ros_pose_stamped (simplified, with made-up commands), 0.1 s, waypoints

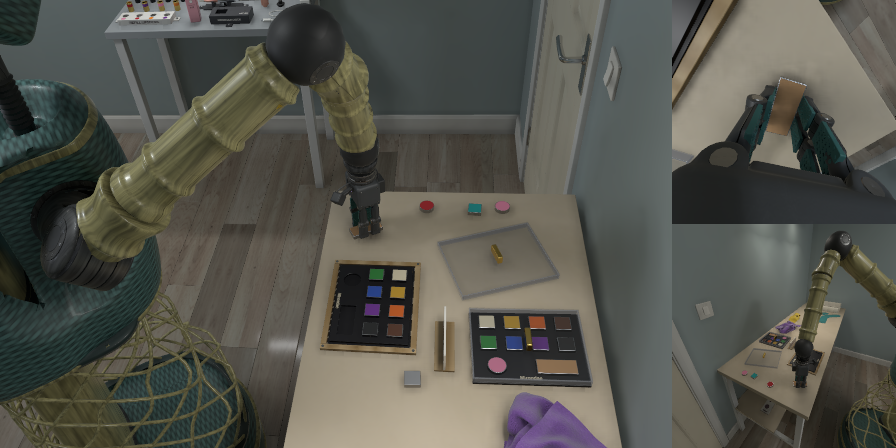R 650 -142 24, 0 0 -100, 13 99 0, 31. Base. Camera 132 -1164 1136, 29 66 -69, 88 -47 -9
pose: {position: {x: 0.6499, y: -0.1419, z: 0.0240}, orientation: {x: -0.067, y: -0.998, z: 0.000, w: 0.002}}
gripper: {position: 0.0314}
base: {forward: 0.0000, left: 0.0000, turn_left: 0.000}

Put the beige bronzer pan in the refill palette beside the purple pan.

pose: {position: {x: 0.6499, y: -0.1419, z: 0.0300}, orientation: {x: -0.072, y: -0.997, z: 0.000, w: 0.000}}
gripper: {position: 0.0275}
base: {forward: 0.0003, left: 0.0000, turn_left: 0.000}
